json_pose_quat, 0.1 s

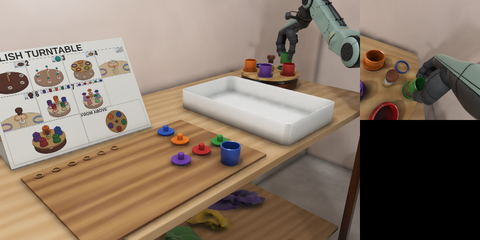R 650 -344 929, 0 0 -100, 86 -50 0, 42, tips 18 25 148, 31 84 150, 8 87 150, -14 52 67. Base. Camera -123 1044 1245, 67 -64 -38, -69 -72 -1
{"arm": {"position": [0.650, -0.344, 0.929], "rotation": [0.000, -0.867, -0.499, -0.002], "gripper": 0.042, "thumb": [0.018, 0.025, 0.148], "index": [0.031, 0.084, 0.150], "middle": [0.008, 0.087, 0.150], "ring": [-0.014, 0.052, 0.067]}, "base": [0.000, 0.000, 0.000]}

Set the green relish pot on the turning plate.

{"arm": {"position": [0.651, -0.343, 0.925], "rotation": [-0.011, -0.867, -0.499, 0.004], "gripper": 0.027, "thumb": [0.019, 0.037, 0.146], "index": [0.030, 0.080, 0.149], "middle": [0.007, 0.080, 0.147]}}
